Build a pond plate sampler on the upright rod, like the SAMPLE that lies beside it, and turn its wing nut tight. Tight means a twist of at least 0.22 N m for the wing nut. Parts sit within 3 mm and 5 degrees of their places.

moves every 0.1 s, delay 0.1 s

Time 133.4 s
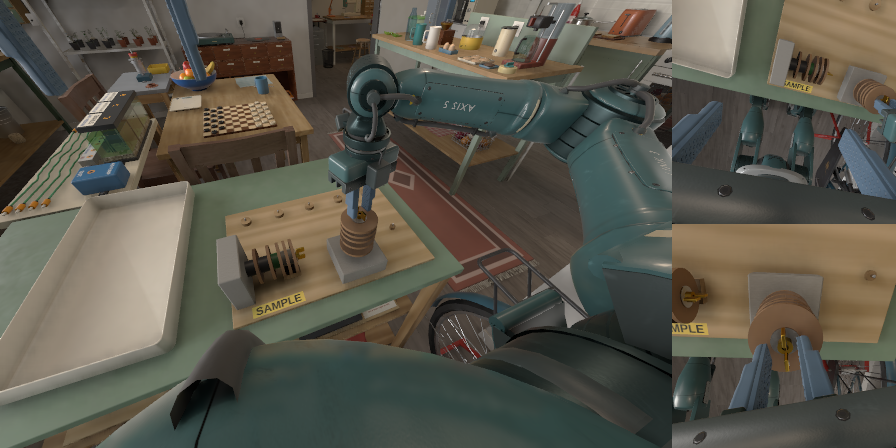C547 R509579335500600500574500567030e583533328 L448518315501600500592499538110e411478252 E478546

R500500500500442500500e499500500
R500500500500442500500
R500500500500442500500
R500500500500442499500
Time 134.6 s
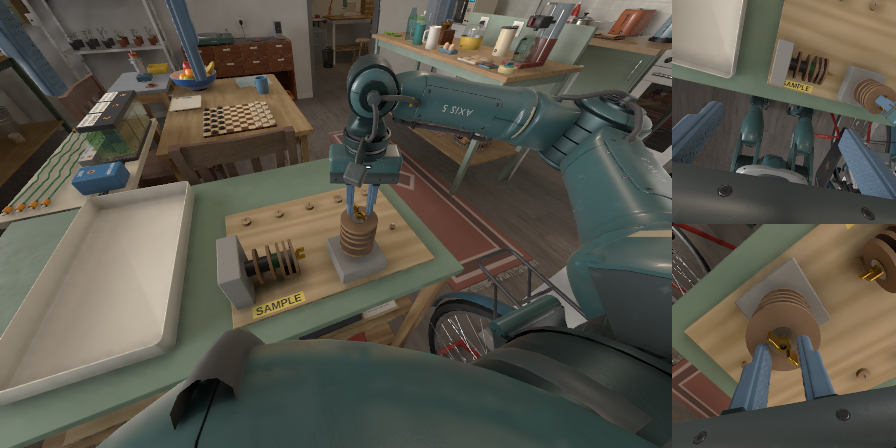C547 R509579335500600500400500491017e583537328 L448518315501600500592499538110e411478252 E478546

hold
hold
hold
hold
R500500500500523500500e502495499
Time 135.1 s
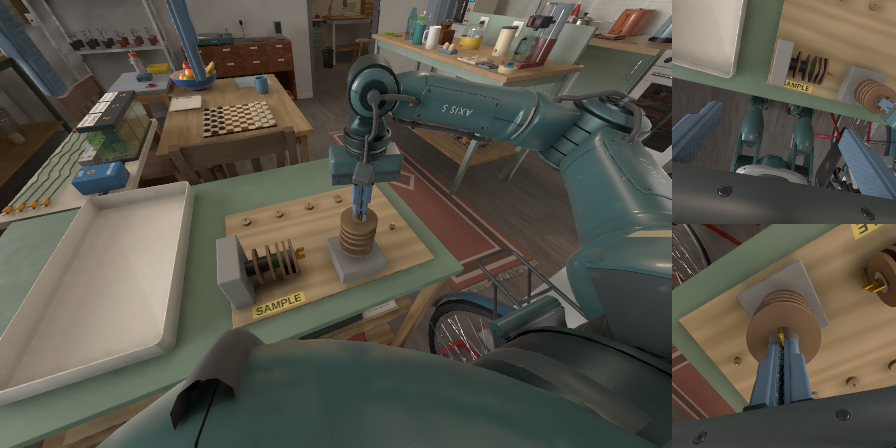C547 R510579335500600500401500489004e583537329 L448518315501600500592499538110e411478252 E478546

R500500500501547500500
R499500500501558500500
R499500500501558501500
R499500500501558501500
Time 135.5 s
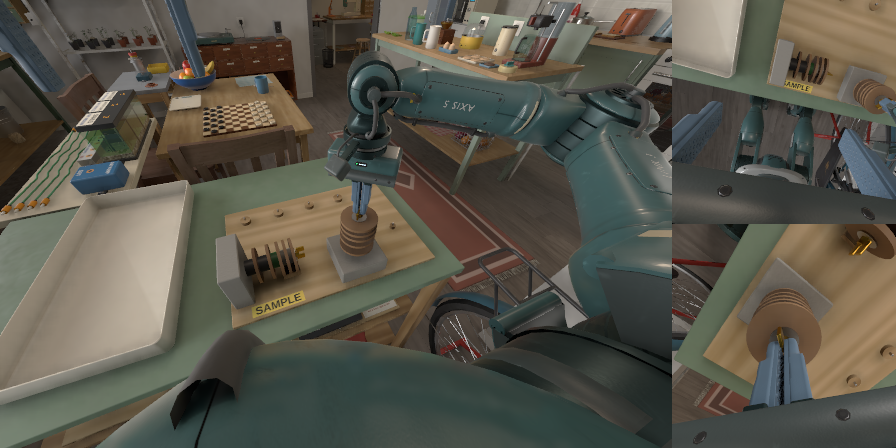C547 R510578335500600500409501541003e583534328 L448517315501600500592499538110e412478252 E478546

R499500500501558501500
R499500500500558500500e500495500
R499500500500559500500
R499500500501559501500
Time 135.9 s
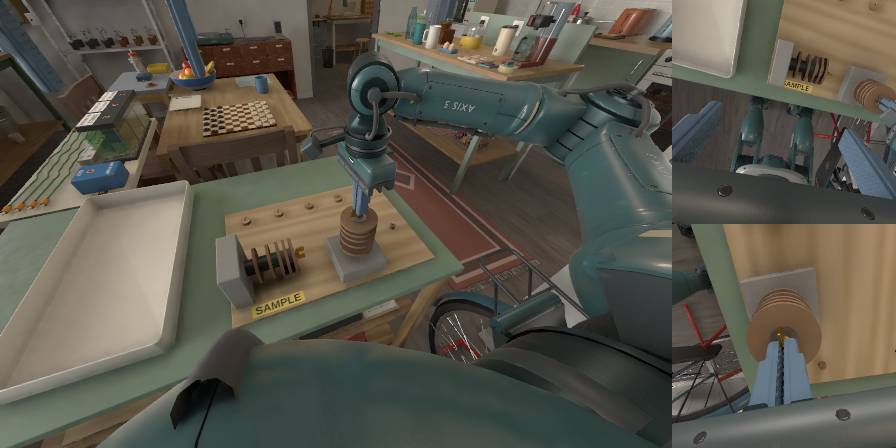C547 R510579335500600500469501595003e583534328 L448517315501600500592499538110e411478252 E478546

R499500500501558501500
R499500500501558500500
R499500500500559501500
R499500500501559501500e502496499
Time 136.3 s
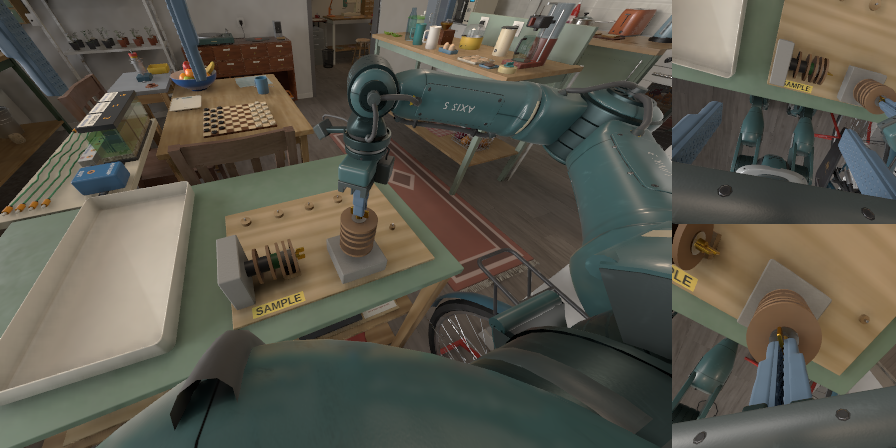C547 R510579335501600500550500587003e583534328 L448518315501600500592499538110e411478252 E478546

R499500500501551501540
R499500501501512500540
R500500500500469500538
R500501500500446500500
